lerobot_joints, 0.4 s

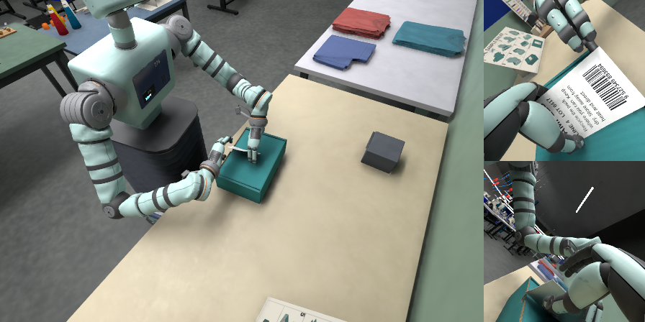R joints 19 31 -10 112 129 -75 -41, 403 -78 920, 5 75 -66, 5 66 75, 43, tips 13 12 105, 18 68 106, 4 68 106. L joints 53 15 -31 93 84 -99 10, 488 -34 871, 1 -1 -100, -24 97 -1, 40, tips 12 -13 105, 18 -66 105, 3 -65 105. Torso joints 217. Base. Camera 690 -572 1579, -26 56 -79, 93 37 -4
{"right_j1.pos": 19.5, "right_j2.pos": 30.9, "right_j3.pos": -10.1, "right_j4.pos": 111.9, "right_j5.pos": 128.6, "right_j6.pos": -75.3, "right_j7.pos": -40.8, "right_grip.pos": 54, "right_thumb_x.pos": 13.1, "right_thumb_y.pos": 11.9, "right_thumb_z.pos": 104.7, "right_index_x.pos": 17.6, "right_index_y.pos": 67.9, "right_index_z.pos": 105.7, "right_middle_x.pos": 3.7, "right_middle_y.pos": 67.7, "right_middle_z.pos": 105.5, "left_j1.pos": 52.8, "left_j2.pos": 15.5, "left_j3.pos": -31.1, "left_j4.pos": 93.3, "left_j5.pos": 84.4, "left_j6.pos": -99.1, "left_j7.pos": 9.6, "left_grip.pos": 50, "left_thumb_x.pos": 11.7, "left_thumb_y.pos": -13.0, "left_thumb_z.pos": 104.6, "left_index_x.pos": 17.8, "left_index_y.pos": -66.0, "left_index_z.pos": 105.4, "left_middle_x.pos": 3.4, "left_middle_y.pos": -65.1, "left_middle_z.pos": 105.0, "t1.pos": 216.7, "forward.pos": 0.0, "left.pos": 0.0, "turn_left.pos": 0.0}

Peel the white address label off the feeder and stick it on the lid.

{"right_j1.pos": 20.4, "right_j2.pos": 27.0, "right_j3.pos": -12.7, "right_j4.pos": 108.4, "right_j5.pos": 127.5, "right_j6.pos": -75.3, "right_j7.pos": -44.2, "right_grip.pos": 42, "right_thumb_x.pos": 13.1, "right_thumb_y.pos": 16.2, "right_thumb_z.pos": 104.2, "right_index_x.pos": 17.6, "right_index_y.pos": 64.9, "right_index_z.pos": 105.2, "right_middle_x.pos": 3.7, "right_middle_y.pos": 64.8, "right_middle_z.pos": 104.9, "left_j1.pos": 52.7, "left_j2.pos": 15.3, "left_j3.pos": -31.3, "left_j4.pos": 92.3, "left_j5.pos": 84.1, "left_j6.pos": -98.9, "left_j7.pos": 9.1, "left_grip.pos": 53, "left_thumb_x.pos": 13.3, "left_thumb_y.pos": -12.9, "left_thumb_z.pos": 104.5, "left_index_x.pos": 18.6, "left_index_y.pos": -67.4, "left_index_z.pos": 105.8, "left_middle_x.pos": 3.2, "left_middle_y.pos": -69.6, "left_middle_z.pos": 106.9, "t1.pos": 216.3, "forward.pos": 0.0, "left.pos": 0.0, "turn_left.pos": 0.0}
